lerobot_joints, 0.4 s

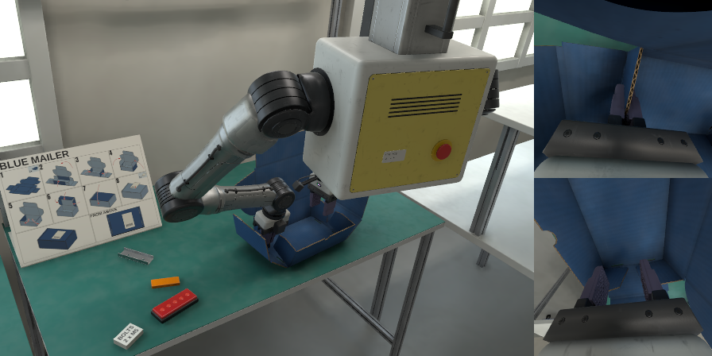R joints 66 26 -115 106 56 -64 -14, 364 -82 917, 0 1 -100, 95 30 1, 50. L joints 31 30 -85 103 23 -79 96, 344 105 849, 19 6 -98, 31 -95 0, 3. Torso joints 541. Base. Camera -767 589 1733, 80 -34 -49, -35 -93 7
{"right_j1.pos": 65.9, "right_j2.pos": 25.8, "right_j3.pos": -115.3, "right_j4.pos": 106.2, "right_j5.pos": 55.6, "right_j6.pos": -64.4, "right_j7.pos": -13.9, "right_grip.pos": 53, "left_j1.pos": 31.4, "left_j2.pos": 29.8, "left_j3.pos": -84.7, "left_j4.pos": 102.5, "left_j5.pos": 23.2, "left_j6.pos": -79.2, "left_j7.pos": 96.5, "left_grip.pos": 3, "t1.pos": 541.3, "forward.pos": 0.0, "left.pos": 0.0, "turn_left.pos": 0.0}

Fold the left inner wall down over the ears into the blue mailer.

{"right_j1.pos": 68.8, "right_j2.pos": 33.7, "right_j3.pos": -117.4, "right_j4.pos": 107.8, "right_j5.pos": 57.3, "right_j6.pos": -60.8, "right_j7.pos": -20.1, "right_grip.pos": 99, "left_j1.pos": 31.4, "left_j2.pos": 29.6, "left_j3.pos": -84.9, "left_j4.pos": 101.8, "left_j5.pos": 23.6, "left_j6.pos": -78.6, "left_j7.pos": 95.8, "left_grip.pos": 4, "t1.pos": 541.7, "forward.pos": 0.0, "left.pos": 0.0, "turn_left.pos": 0.0}
